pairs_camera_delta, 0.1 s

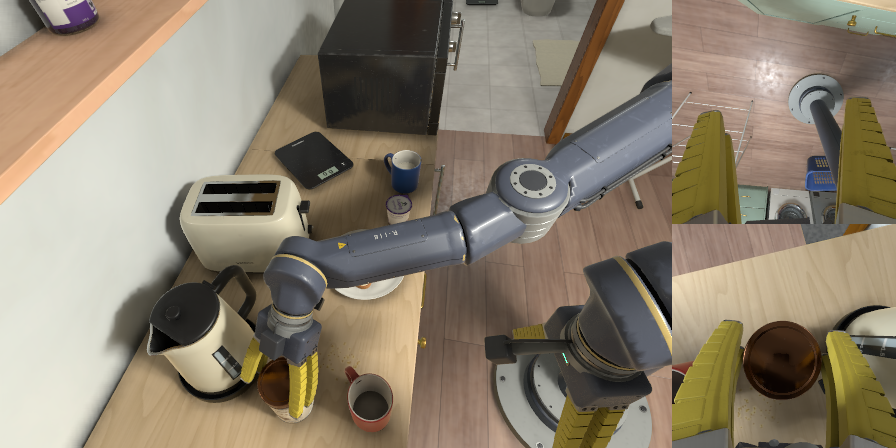R -102 281 645, -21 90 39, -83 -37 41, 82. L 273 214 489, 8 63 77, -4 -77 63, 110. Camera 789, -9 -63 -77

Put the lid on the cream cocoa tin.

R: position x=+1 y=+4 z=+5 grip=-11 | L: position x=-1 y=+1 z=+1 rotation rx=+0.0 ry=+0.1 rz=+0.0
